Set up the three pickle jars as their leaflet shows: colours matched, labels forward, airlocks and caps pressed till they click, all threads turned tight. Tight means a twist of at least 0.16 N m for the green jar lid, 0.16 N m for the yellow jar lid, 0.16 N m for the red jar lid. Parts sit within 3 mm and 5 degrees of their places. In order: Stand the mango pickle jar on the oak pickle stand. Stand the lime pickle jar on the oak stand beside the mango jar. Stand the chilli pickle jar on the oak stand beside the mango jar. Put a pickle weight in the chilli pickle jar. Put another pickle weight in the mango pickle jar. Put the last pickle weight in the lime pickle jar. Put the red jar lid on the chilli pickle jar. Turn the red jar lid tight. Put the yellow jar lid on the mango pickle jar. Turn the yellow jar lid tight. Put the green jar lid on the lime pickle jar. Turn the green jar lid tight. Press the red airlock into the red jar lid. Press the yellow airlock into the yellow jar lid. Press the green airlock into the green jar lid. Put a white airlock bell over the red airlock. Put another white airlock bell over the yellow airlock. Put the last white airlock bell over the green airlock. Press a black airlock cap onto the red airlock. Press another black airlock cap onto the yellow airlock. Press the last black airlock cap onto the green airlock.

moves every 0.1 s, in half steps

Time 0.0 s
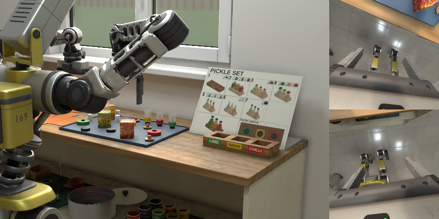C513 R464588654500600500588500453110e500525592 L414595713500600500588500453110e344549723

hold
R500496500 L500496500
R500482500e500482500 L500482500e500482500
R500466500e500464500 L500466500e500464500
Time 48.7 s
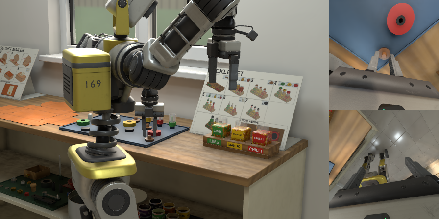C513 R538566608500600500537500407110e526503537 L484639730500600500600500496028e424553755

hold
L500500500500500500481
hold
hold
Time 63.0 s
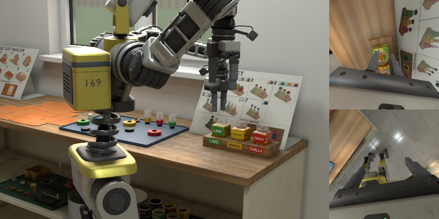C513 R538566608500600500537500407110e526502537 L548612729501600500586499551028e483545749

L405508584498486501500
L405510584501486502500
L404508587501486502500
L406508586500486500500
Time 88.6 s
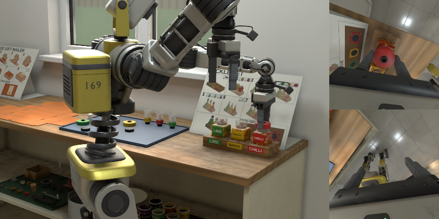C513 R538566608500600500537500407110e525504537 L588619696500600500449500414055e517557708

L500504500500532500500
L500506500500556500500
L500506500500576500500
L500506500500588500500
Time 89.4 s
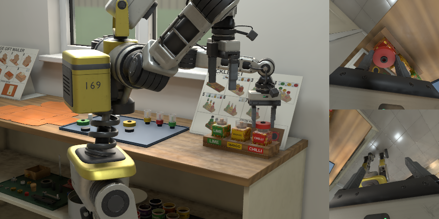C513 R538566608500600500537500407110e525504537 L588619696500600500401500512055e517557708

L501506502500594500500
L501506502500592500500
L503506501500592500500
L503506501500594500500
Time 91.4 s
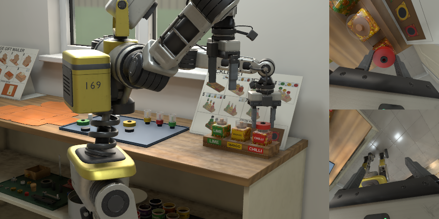C513 R538566608500600500537500407110e525504537 L588620697500600500600500504055e517557708

L501506497500558500500
L501506497499558498500
L501506497499556498500
L501506497500556500500
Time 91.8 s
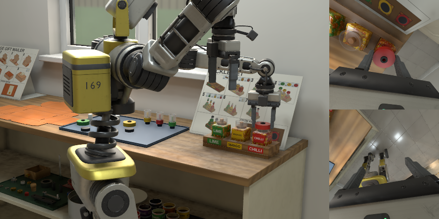C513 R538566608500600500537500407110e525504537 L588620697500600500593500462055e517557708

L501506497500556500500
L501504497500556500500
L501506497500556500500
L501506497500558500500
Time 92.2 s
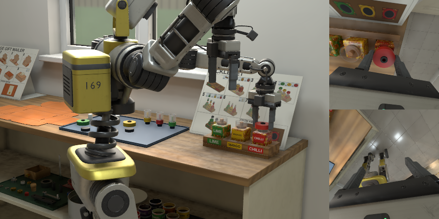C513 R538566608500600500537500407110e525504537 L588620697500600500570500429055e517558708

L501506497500558500500
L501504497500556500500
L501506497500544500500
L502506499500530500500
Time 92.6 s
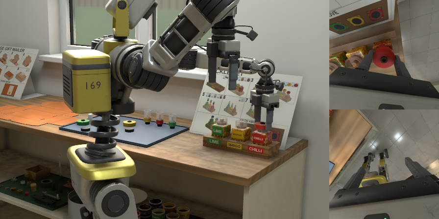C513 R538566608500600500537500407110e525504537 L588620697500600501542500409055e517558708

L500500500500486500500
hold
hold
hold
hold
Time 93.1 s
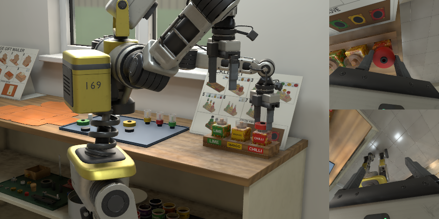C513 R538566608500600500537500407110e525504537 L588620697500600501549500413054e517558708

L499500498500510500500
L499500498500520500500
L500500500501522502500
L500500500501522502500
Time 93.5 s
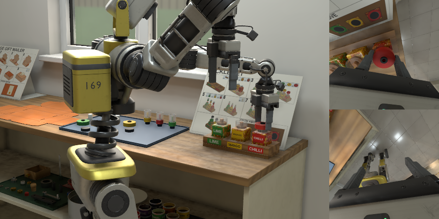C513 R538566608500600500537500407110e525504537 L588620697500600500540500408055e517558708

L499500498500518500500
hold
hold
L499500498500506500511
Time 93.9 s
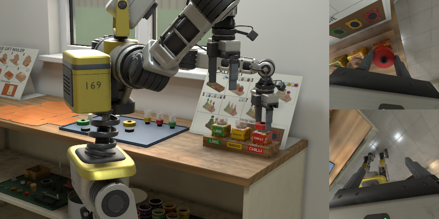C513 R538566608500600500537500407110e525504537 L588620697500600501536500407056e517558708

hold
hold
L499500503
L499498503
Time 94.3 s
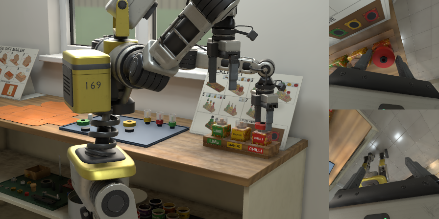C513 R538566608500600500537500407110e525504537 L588620696500600501534500406066e517558708

L501482502
L498464501
L484452512500498500500
L462448526500494500506
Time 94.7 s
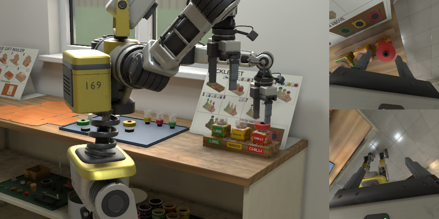C513 R539566608500600500537500407110e525504537 L585612698500600501535500406066e516554712

Re500500500 L434460547500484500500e449468596
L413478561498474501500
L399496569498460501500
L395506574500448500500
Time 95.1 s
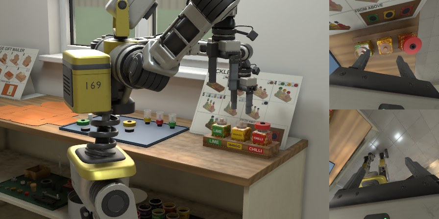C513 R538566608500600500537500407110e525504537 L566608712501600501556500417072e501549735

L393512575499436503500
L392512573499426503500
L392514573498420501500
L393514575500420500500
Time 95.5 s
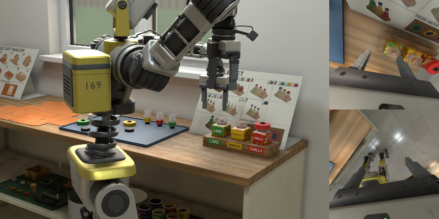C513 R538566608500600500537500407110e525504537 L543610728501600500591499459072e479550751

L393514575501420502500
L395514574499420503500
L395512574498420501500
L395512574500420500500
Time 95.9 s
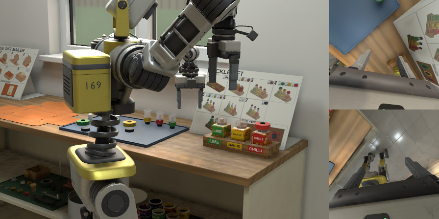C513 R538566608500600500537500407110e525504537 L520613745500600500598500518072e453551758

L394512572500420500500
L394512572500422500500
L395512574501422502500
L395512574499422503500
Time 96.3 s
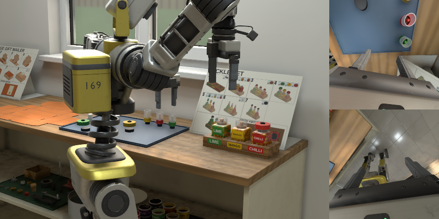C513 R538566608500600500537500407110e525504537 L497616761500600500571500571072e429552756

L395512574498426501500
L395512574500430500500e421502467
Re498502501 L395516571501442502500e432506465
L397520570501456502500e446506466
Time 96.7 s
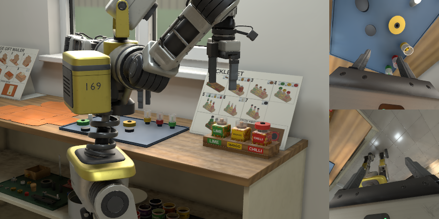C513 R538565608500600500537500407110e525504537 L475619777500600500530500595072e411553749

L408530564500470500500
L421542554500482500500
L451540535501492502500
L477534516
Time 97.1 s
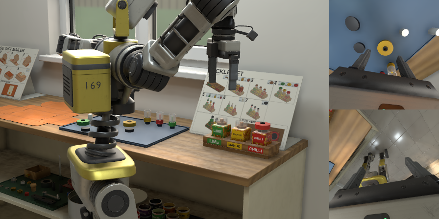C513 R538566608500600500537500407110e525504537 L460627787500600500518501598072e405552746

L494520506502500499500
hold
hold
hold
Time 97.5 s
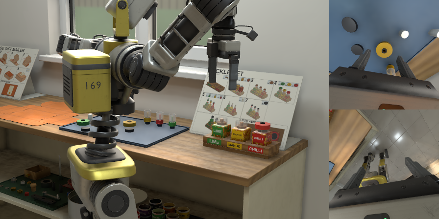C513 R538566608500600500537500407110e525504537 L460629788500600500518500598072e405552746

L503510501
L505526501
L503546501
L501558502
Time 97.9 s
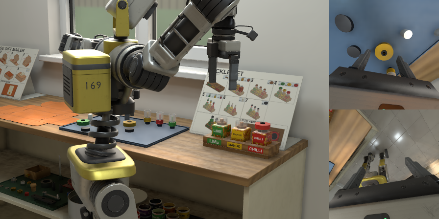C513 R538566608500600500537500407110e525504537 L460636788500600500518500598072e407552747

L500550500
L500532500
L499516498
hold
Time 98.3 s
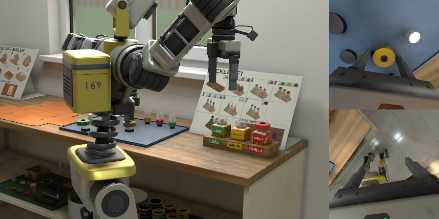C513 R538566608500600500537500407110e525504537 L460642788500600500518500598072e410552749

hold
L500500500500500500478
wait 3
L500500500500500500494
hold
hold
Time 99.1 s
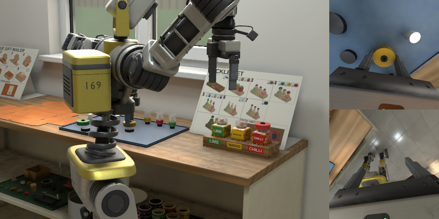C513 R538566608500600500537500407110e525504537 L460642788500600500518500598054e410552749

L501484502
L503468498
L518456487500498500500e489502493
L536450475498492501500e495506496
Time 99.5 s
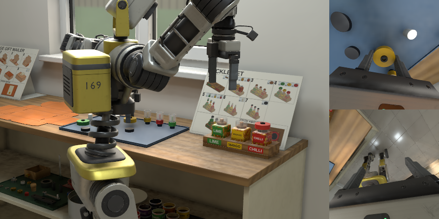C513 R538566608500600500537500407110e525504537 L462636787500600500517500599054e408552748

L565452456498482501500
L586458442500468500500
L596466434500452500500
L597472431500438500500
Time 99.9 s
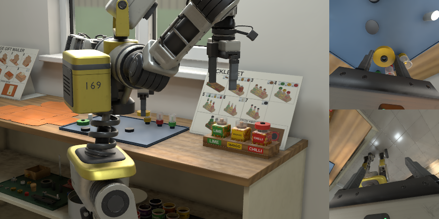C513 R538566608500600500537500407110e525504537 L479627775500600500494500600054e414553751

L597476431500426500500
L597478431500420500500
L598478433500418500500
L598476433500418500500
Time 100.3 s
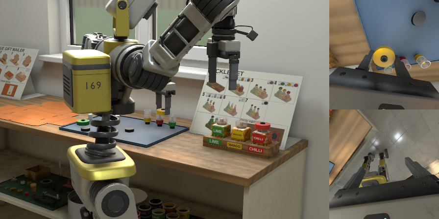C513 R538566608500600500537500407110e525504537 L500622760500600500440499580054e430553757

L598476433499416498500e593490518
L598476433499416498500e598488511
L596476434500418500500e601488500
L596476434500418500500e604486493
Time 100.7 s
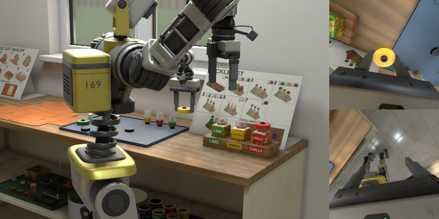C513 R538566608500600500537500407110e525504537 L521617745500600500405499531054e451551758

L596476434500416500500e607488485
L597476431500416500500e606490476
L597476431499420498500
L598476433501424497500
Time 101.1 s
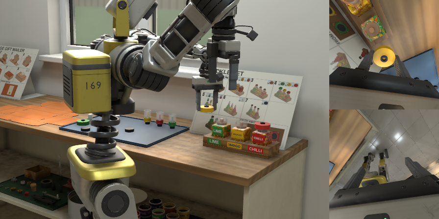C513 R538566608500600500537500407110e525504537 L542611729499600500404499470054e475548753

L599476432502436499500
L599478432500450500500
L591486437499466498500
L577496445499480498500
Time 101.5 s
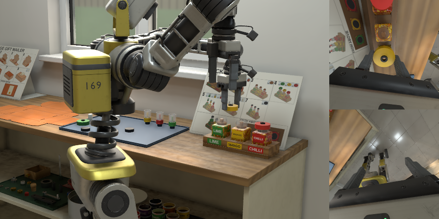C513 R539566608500600500537500407110e525504537 L563607715499600500423499436054e496547740

L553506463500490500500
L528512480
L510510494
L502504499
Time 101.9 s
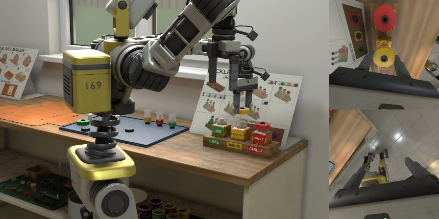C513 R538566608500600500537500407110e525504537 L570608709499600500426499433054e503548733

hold
L500500500
hold
L500508500
L499518498
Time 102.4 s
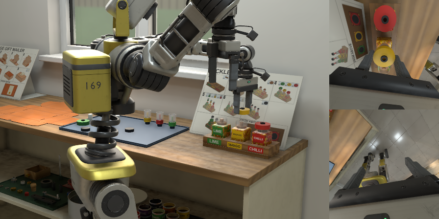C513 R538566608500600500537500407110e525504537 L570609709499600500426499433054e503548733

L499528498
L500532500
L500526500
L500516500501500497500
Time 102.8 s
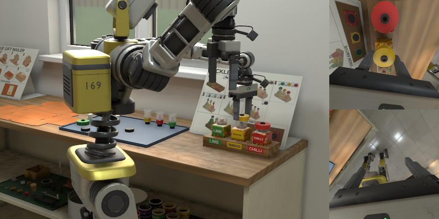C513 R538566608500600500537500407110e525504537 L570615709499600500426499433054e503551733

hold
hold
hold
hold
L500502500500504500500
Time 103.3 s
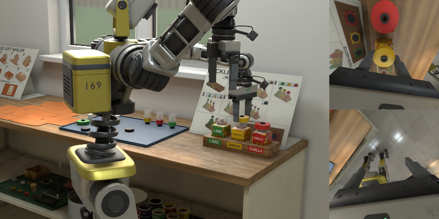C513 R538566608500600500537500407110e525504537 L570616709500600500426500433054e503552733

L500504500500508500500
L500506500500516500500
L500504500500526500500
L500504500500544500500
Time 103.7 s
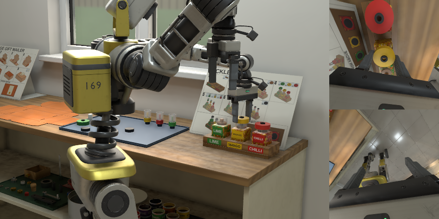C513 R538566608500600500537500407110e525504537 L570617709500600500416500446054e503552733

L500502500500560500500
L500502500500574500500
L500504500500586500500
L500504500500592500500
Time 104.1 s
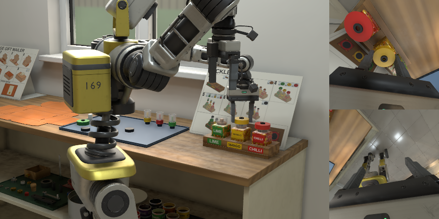C513 R538566608500600500537500407110e525504537 L570618709500600500400500502054e503553733

L502502499500594500500
L502502499500594500500
L500504500500594500500
L500504500500594500500
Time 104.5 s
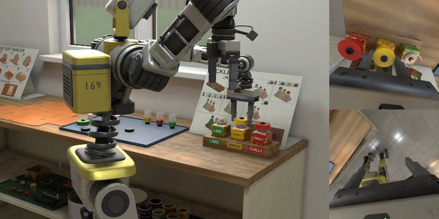C513 R538566608500600500537500407110e525504537 L570618709500600500425500566054e503554733

L500504500500594500500
L500504500500592500500
L500504500500592500500
L500506500500594500500
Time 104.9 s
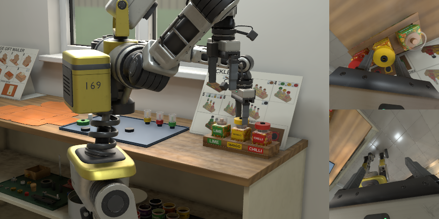C513 R538566608500600500537500407110e525504537 L570618709500600500485500599054e503554733

L502506499500594500500
L502504499500594500500
L502504499500594500500
L500504500500594500500
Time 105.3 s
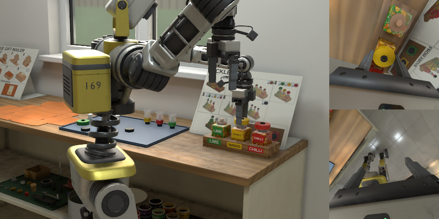C513 R538566608500600500537500407110e525504537 L570618709500600500553500585054e503554733

L500504500500594500500
L500504500498594501500
L502504499500594500500
L502504499500594500500
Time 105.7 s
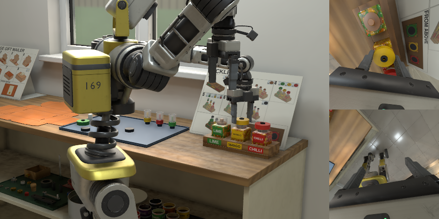C513 R538566608500600500537500407110e525504537 L570618709500600500595500530054e503555733

L500504500500594500500
L500504500500592500500
L500504500500592500500
L500504500500594500500
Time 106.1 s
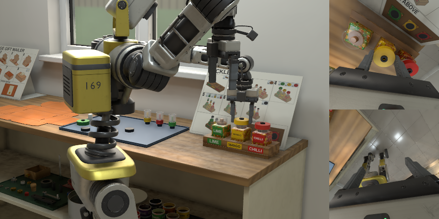C513 R538566608500600500537500407110e525504537 L570618709500600500592500462054e503555733

L500506500500594500500
L500506500500594500500
L500504500500594500500
L500504500500594500500
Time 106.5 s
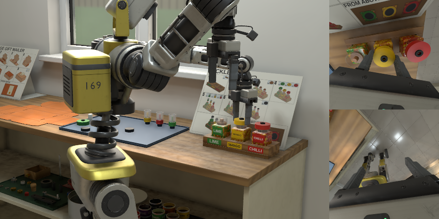C513 R538566608500600500537500407110e525504537 L570619709500600500545500411054e503555733

L500504500500594500500
L500506500500592500500
L500506500500584500500
L500504500500552500500
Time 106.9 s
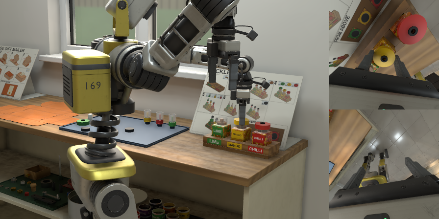C513 R538566608500600500537500407110e525504537 L570619709500600500484500401054e503556733

hold
hold
L500504500500500500510
L500504500500498500509
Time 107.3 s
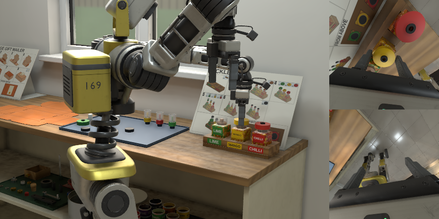C513 R538566608500600500537500407110e525504537 L570619709500600500480500402064e503556733

hold
L500500500500470500500
L500500500500428500500
L500500500500400500500
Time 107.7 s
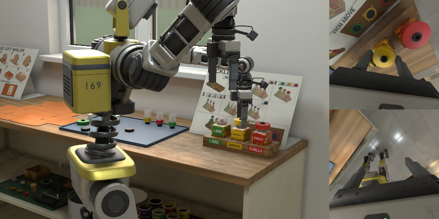C513 R538566608500600500537500407110e525504537 L570619709500600500516500401063e503556733

L500500500500390500500
L500500500500390500500
L500500500500390500500
L500500500500390500500
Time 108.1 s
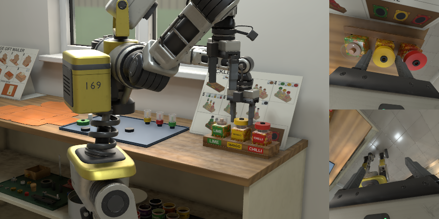C513 R538566608500600500537500407110e525504537 L570619709500600500584500445063e503556733

L500500500500390500500
L500500500500390500500
L500500500500390500500
L500500500500390500500
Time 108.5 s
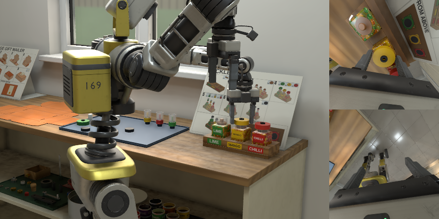C513 R538566608500600500537500407110e525504537 L570619709500600500597500524063e503557733

L500500500500390500500e498496501
L500500500500390500500
L500500500500390500500
L500502500500390500500
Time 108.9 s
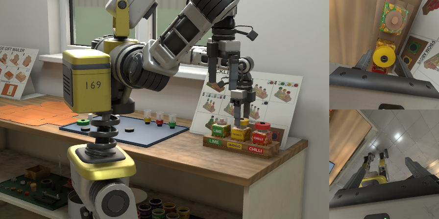C513 R538566608500600500537500407110e525504537 L570619709500600500548500588063e503556733

L500500500500390500500
L500500500500390500500
L500500500500390500500
L500500500500390500500
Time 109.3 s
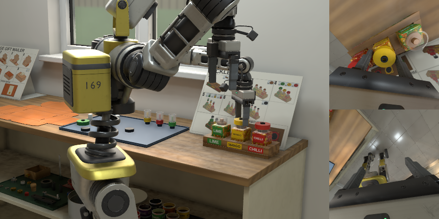C513 R538566608500600500537500407110e525504537 L570619709500600500468500595063e503557733

L500500500500390500500e500494500
L500500500500390500500
L500500500500390500500
L500500500500392500500
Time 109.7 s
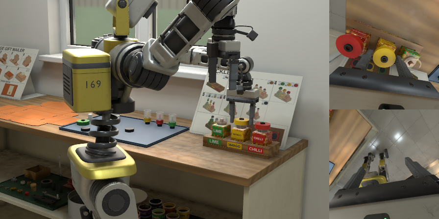C513 R538566608500600500537500407110e525503537 L570619709500600500408500540063e503556733

L500500500500392500500
L500500500500390500500
L500500500500390500500
L500500500498390501500
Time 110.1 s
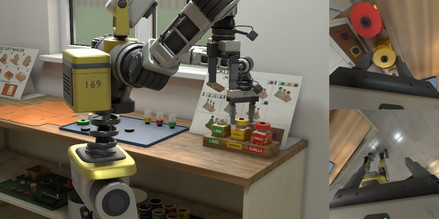C513 R538566608500600500537500407110e525503537 L570619709500600500408500460063e503557733

L500500500498390501500
L500500500500418500500
L500500500501464502500
L500500500500492500500
